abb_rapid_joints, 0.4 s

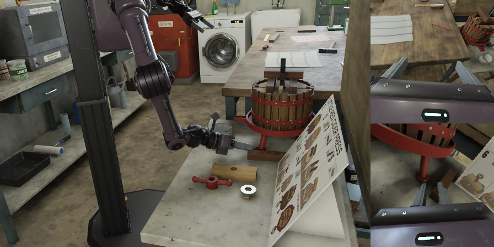R joints 8 49 -85 80 63 -18 -146, 432 -314 35, 93 -9 -34, 8 -89 45, 24. L joints 3 123 -42 116 15 26 -89, 483 371 378, 63 -53 -57, -64 -77 0, 110. Torso joints 778. Base. Camera 26 -1342 624, 16 90 -40, 98 -21 -7
T_ROB_R: MoveAbsJ [8.3,49.0,-84.8,80.1,62.7,-18.1,-145.8], vmax, fine, tool0;
T_ROB_R: g_MoveTo 23.6;
T_ROB_L: MoveAbsJ [3.1,122.9,-41.5,115.8,14.7,25.9,-89.1], vmax, fine, tool0;
T_ROB_L: g_MoveTo 110.0;
Set_torso [778.5];
Set_base [0.0,0.0,0.0];

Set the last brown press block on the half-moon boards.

T_ROB_R: MoveAbsJ [8.1,53.7,-82.1,90.5,61.5,-25.9,-144.8], vmax, fine, tool0;
T_ROB_R: g_MoveTo 23.4;
Set_base [0.0,-0.1,0.0];
